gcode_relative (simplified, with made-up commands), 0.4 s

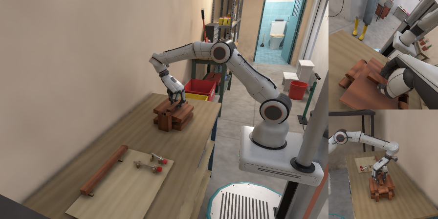R 605 -191 127, 11 -2 -99, -98 16 -11, 24, tips 22 51 176, 33 96 178, 8 96 178, -14 61 80, -31 59 72. Base. Camera 258 953 710, 30 -83 -47, -94 -33 -3

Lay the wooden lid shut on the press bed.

G91 G1 X4.3 Y-0.6 Z-12.5 A1.0 B4.1 C0.0 S9.0
